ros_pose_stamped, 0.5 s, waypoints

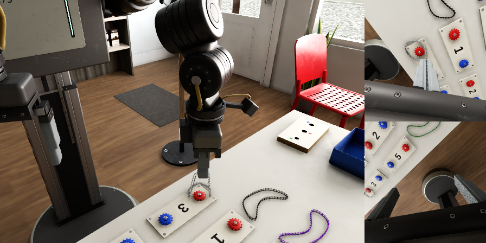R 549 -153 209, 0 0 -100, -43 -90 0, 110. L 633 143 93, 2 0 -100, 81 -58 2, 1. Camera 935 -134 452, -69 51 -51, 60 80 0
right_pose: {position: {x: 0.5492, y: -0.1532, z: 0.2093}, orientation: {x: -0.976, y: 0.220, z: -0.002, w: 0.002}}
right_gripper: {position: 0.1100}
left_pose: {position: {x: 0.6325, y: 0.1426, z: 0.0928}, orientation: {x: 0.889, y: 0.457, z: 0.007, w: 0.006}}
left_gripper: {position: 0.0010}

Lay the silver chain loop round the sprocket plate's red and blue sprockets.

right_pose: {position: {x: 0.5489, y: -0.1530, z: 0.2095}, orientation: {x: -0.976, y: 0.220, z: -0.002, w: 0.002}}
left_pose: {position: {x: 0.6609, y: 0.0957, z: 0.0518}, orientation: {x: 0.904, y: 0.425, z: 0.033, w: 0.028}}
left_gripper: {position: 0.0000}
